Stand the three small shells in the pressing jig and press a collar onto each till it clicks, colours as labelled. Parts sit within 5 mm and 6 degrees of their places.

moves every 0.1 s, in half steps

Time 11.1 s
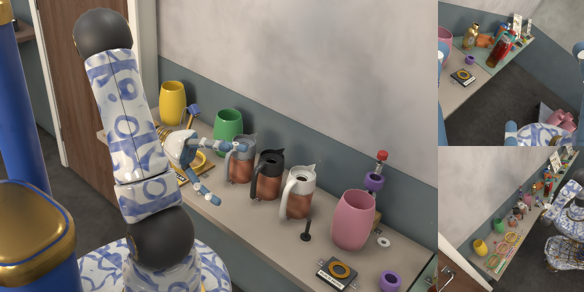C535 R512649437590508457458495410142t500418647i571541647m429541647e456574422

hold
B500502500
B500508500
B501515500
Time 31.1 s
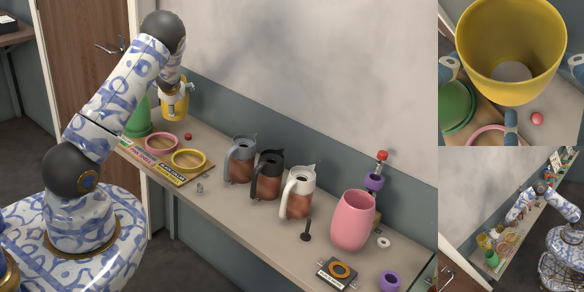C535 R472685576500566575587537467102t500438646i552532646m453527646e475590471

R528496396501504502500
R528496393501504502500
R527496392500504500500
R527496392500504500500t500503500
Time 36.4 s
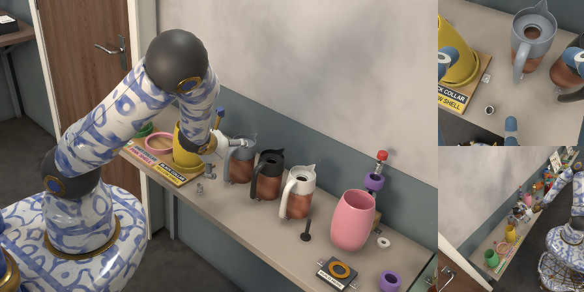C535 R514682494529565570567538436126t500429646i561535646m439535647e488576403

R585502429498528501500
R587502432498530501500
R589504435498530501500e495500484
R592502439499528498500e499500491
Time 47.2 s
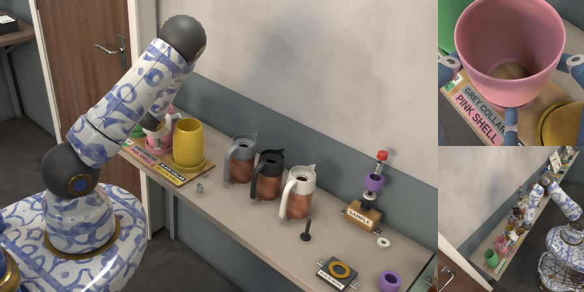C535 R463696545500563577587538468099t500438647i550531646m456526647e487588458

Rt500504500i497494500m497501500
Ri497495500m497502500
Rt500504500i497496500m497502500
Rt500503500
Rt500502500i498498500m499500500
Rt500500501i499500500m501499500
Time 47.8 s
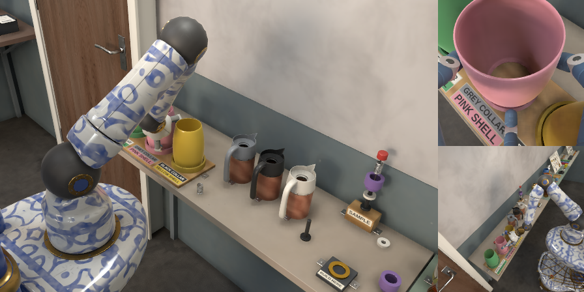C535 R463696545500563577587538468103t500437646i552531646m452528647e487589459

Rt500499500i501500500m501499500
Rt500498500i502501500m499500500
Rt500498500m498501500
Rt500497500i503501500m497502500
Rt500494500i507503500m490506500
Rt500496500m490506500
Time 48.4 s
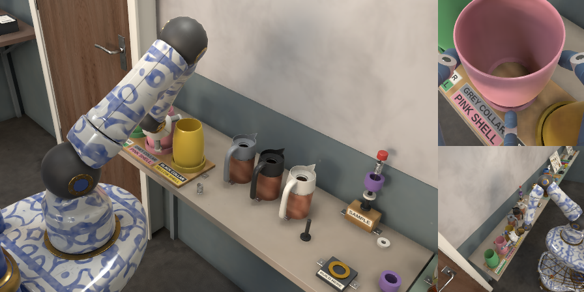C535 R463696545500563577587538468115t500432647i557534646m447531647e487589459

Rt500498500i504501500
hold
Rt500501500
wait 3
R500486500
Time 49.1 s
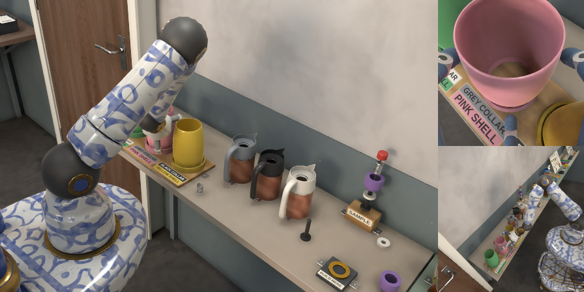C535 R463696545500563577587538468120t500432646i559534646m441534647e487589459

R500468500
R500444500
R502426499t500503500i497498500m502499500
R510412496497502499500t500509500i492495500m507496500
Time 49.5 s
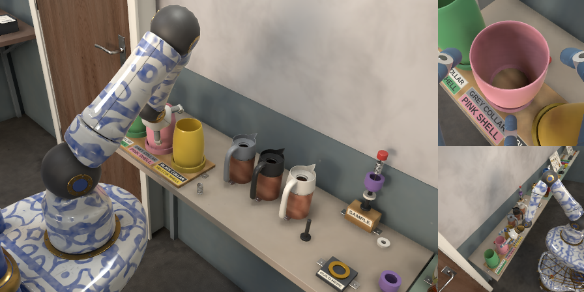C535 R464686545501563578587538468119t500432646i559534646m442534647e482580453

R517404494494502501500t500512500i489494500m510495500
R533404489488504500500t500510500i495497500m509495500
R551414480484506501500i495497500m504498500
R570436473478508499500t500494500
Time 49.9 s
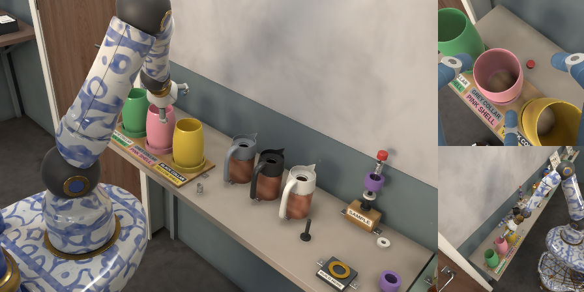C535 R470667542503569572586536463098t500444647i550529646m451528647e469566439

R586458468474510500500t500498501i491495501m506496500
R594480466469512500500t500499500i499499501m501499500
R597498463469512500500i498499500m501499500
R596514462469512500500t500504500i502502500m498501500
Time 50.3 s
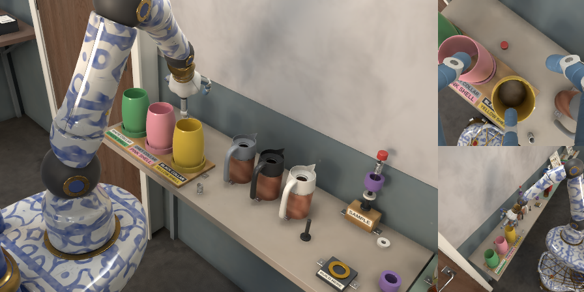C535 R486661535507580559583528452094t500441647i546526647m454527647e463563436

R596524462469514500500t500503500e520514525
R593532464470514497500
R593538464470512497500
R589542466471510499500i501500500
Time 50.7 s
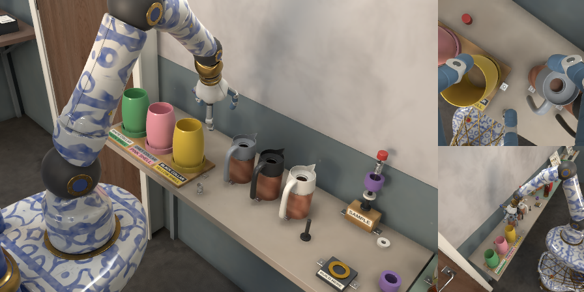C535 R508668526512592538577515439094t500445647i547528647m452527647e468567442

R586544468473512498500
R575544470476510499500
R562540476478508499500
R546530483485506498500
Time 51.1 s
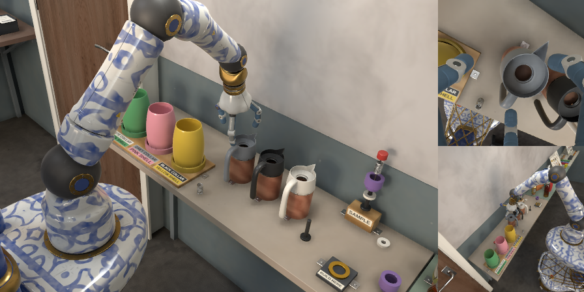C535 R523676519513597522573505432094t500445647i547527647m452527647e476574450

R530520488489504497500
R515508493
hold
hold
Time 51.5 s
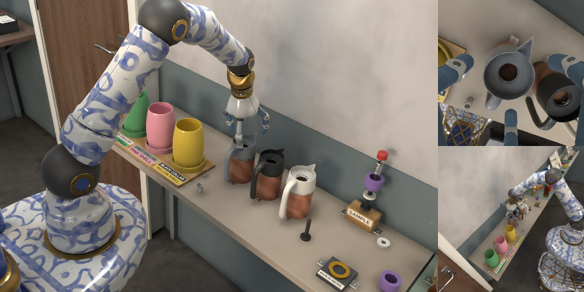C535 R529679517514598515572500430094t500445647i547527647m452527647e478577452

hold
R498514497
R496528493t500502500i498499500m502499500
R497540495t500504500i496498500m504498500
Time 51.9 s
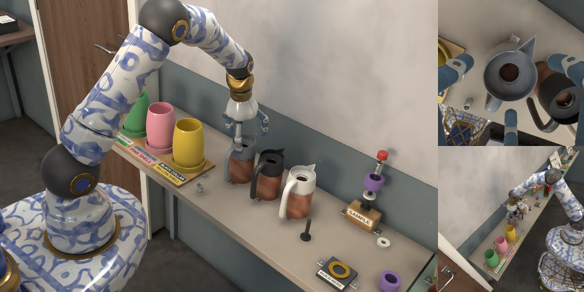C535 R528682516514598515572500430094t500445647i547527647m452527647e478577452

R498544497502500499500t500504500
R501542497t500505500i493496500m507496500e516516507
R502532499t500501500i499499500m501499500
R500516500t500506499i493496499m507496499
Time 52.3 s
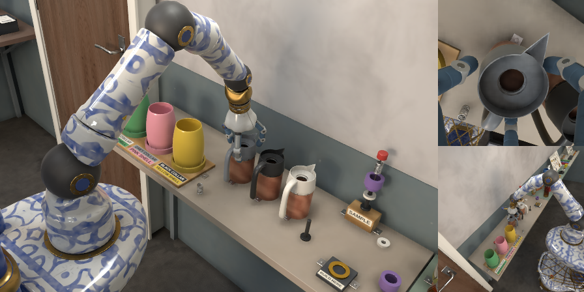C535 R529691516515598515572500430082t500450647i542524647m458524647e481580454

R498506501t500499500i502501500m498501500
Rt500499500
Rt500503500i498499500m502499500
Rt500505500
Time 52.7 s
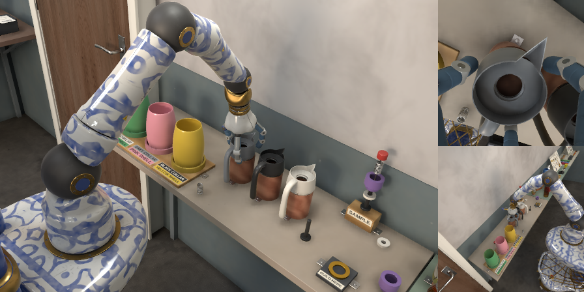C535 R528691516515598515572500430082t500451647i542524647m458524647e481581455

hold
Rt500499500i496497500m499500500
Rt500499500i496497500m499500500
Rt500501500i499500500m501499500
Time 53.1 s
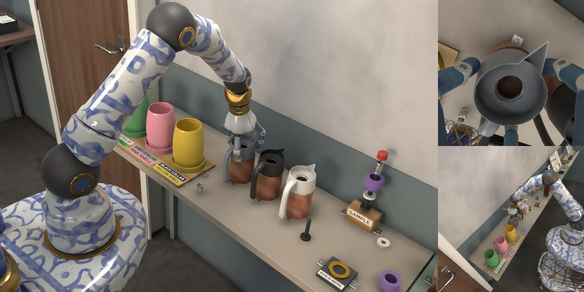C535 R528691516515598515572500430077t500452647i538522647m459524647e481580454

Rt500511498i491495498m513493498
Rt500520496i479488494m523486494
Rt500525494i471483489m530482490
hold
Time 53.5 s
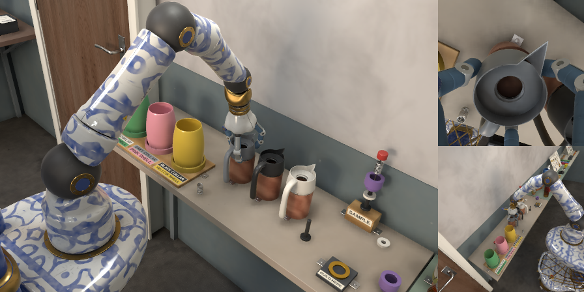C535 R528691516515598515572500430072t500455646i536521646m461523646e481580455

Ri473484490
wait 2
R500488500
R500474500
R500460500
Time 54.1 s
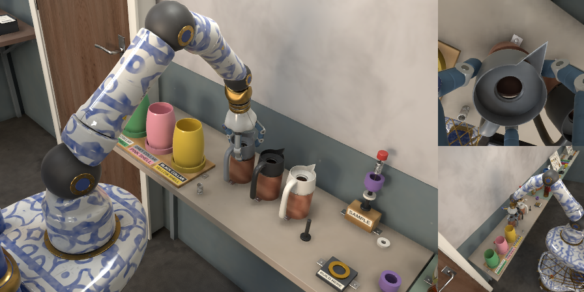C535 R528690516515598515572500430071t500455646i536521646m462523646e480579454

R500452500
R500458500
R500468500
R500484500
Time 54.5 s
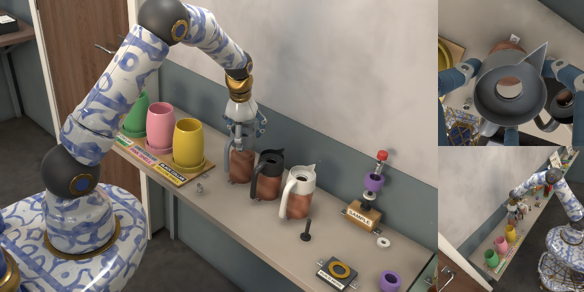C535 R528681516515598516572500430071t500455646i536521646m462523646e478576451

hold
hold
hold
R493488500
R481474500
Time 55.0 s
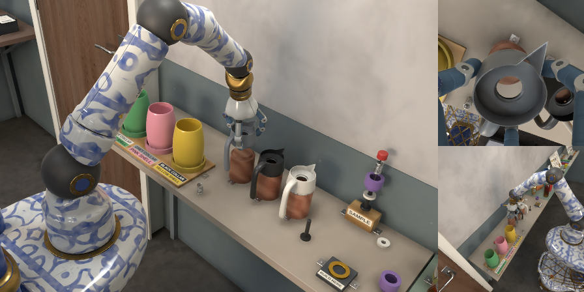C535 R528679516515598515572500430071t500455646i536521646m462523646e477576451

R453468501498500501500
R427472500
R405476502497500502500
R393478502
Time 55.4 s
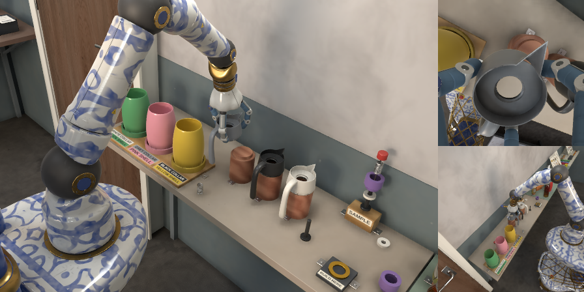C535 R514673516514598515572500430071t500455646i536521646m462523646e468570449

R390482509498500504500
R391482518498500504500e459482495
R398482532i474484490m527481490
R403484548498502504500
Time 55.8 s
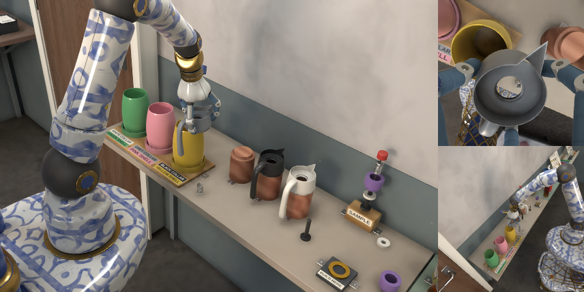C535 R491670520513598513571500430071t500455646i536521646m461523646e458565448

R412484566498502504500
R421484577498500504500
R430486585498500504500
R438488590
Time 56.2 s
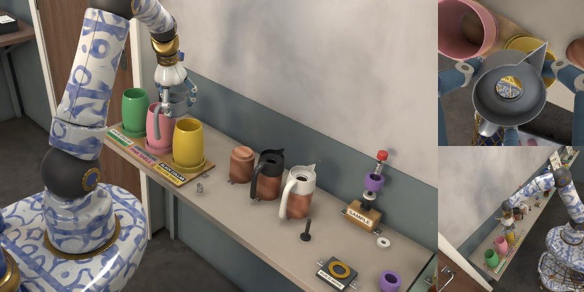C535 R476667533511599512571500430071t500455646i535521646m461523646e455569457

R448492586498500501500
R455498575498500501500
R469508552
R481514530501500502500
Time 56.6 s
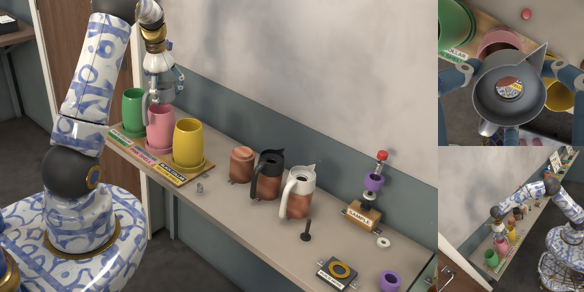C535 R465666551510599510571500429071t500455646i535521646m461523646e453576469

R493510511
hold
hold
hold
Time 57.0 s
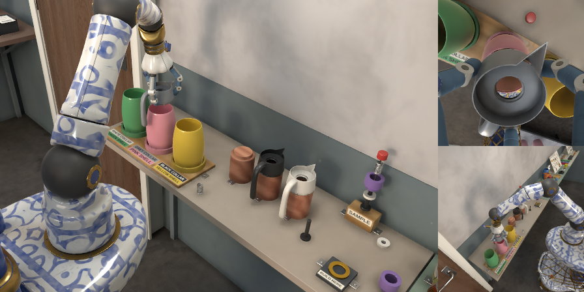C535 R464668553509599510571501429071t500455646i535521646m461523646e452577470

hold
R499510498
R498522497e508504502
R497530495501500502500
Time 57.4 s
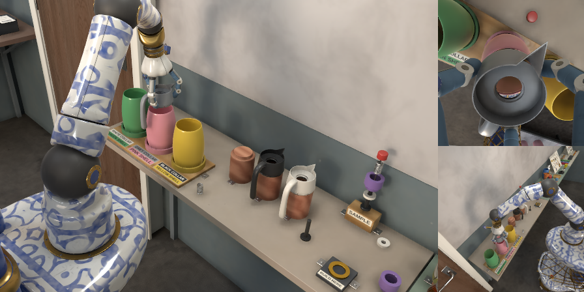C535 R463670552509599510571501429071t500455646i535521646m461523646e453578471

R500528496
R498524497
R499518498
R500514500
